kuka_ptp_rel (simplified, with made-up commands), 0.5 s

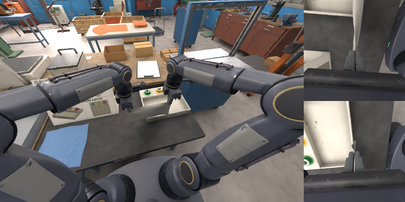R joints 2 7 17 103 -22 77 -68, 386 -202 988, 0 1 -100, -100 0 0, 3. L joints -34 23 6 94 -18 77 -44, 384 22 987, 0 1 -100, -100 0 0, 2. Torso joints 416. Base. Camera 47 -19 1426, 63 -15 -76, -23 -97 0

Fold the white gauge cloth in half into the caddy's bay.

R: PTP_REL {A1 9.98, A2 0.01, A3 -7.29, A4 -7.14, A5 -0.03, A6 0.38, A7 -19.23}
R: GRIP(0.0)
L: PTP_REL {A1 -8.30, A2 15.13, A3 -0.20, A4 -17.32, A5 1.33, A6 3.93, A7 6.78}
L: GRIP(0.0)
